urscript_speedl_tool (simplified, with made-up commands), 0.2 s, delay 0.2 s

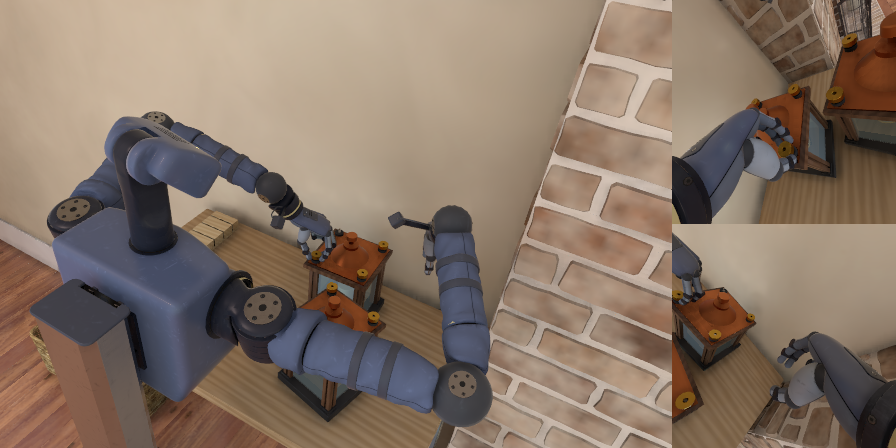R 262 792 921, 1 100 6, 18 -6 98, 37, tips 15 21 125, 23 72 125, 6 73 125, -10 40 66, -21 39 59. L 15 923 1074, 5 100 0, -100 5 -3, 17, tips 17 -31 124, 25 -62 125, 6 -64 125, -10 -40 61, -21 -39 55. Base. Camera 1994, 4 61 79, 100 -7 0

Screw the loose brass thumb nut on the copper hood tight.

right: speedl(in_tool([0.000, 0.000, 0.000, 0.00, 0.00, 0.00]), a=5)
right: rq_move(158)
right: set_thumb([0.000, 0.000, 0.000])
right: set_index([0.000, 0.000, 0.000])
right: set_middle([0.000, 0.000, 0.000])
right: set_ring([0.000, 0.000, 0.000])
right: set_little([0.000, 0.000, 0.000])
left: speedl(in_tool([-0.001, -0.003, -0.002, 0.04, 0.07, 1.16]), a=5)
left: rq_move(246)
left: set_thumb([-0.006, 0.024, 0.011])
left: set_index([0.006, -0.011, 0.007])
left: set_middle([0.000, -0.014, 0.011])
left: set_ring([0.000, -0.004, -0.012])
left: set_little([-0.002, -0.005, -0.003])
set_base([0.000, 0.000, 0.00])
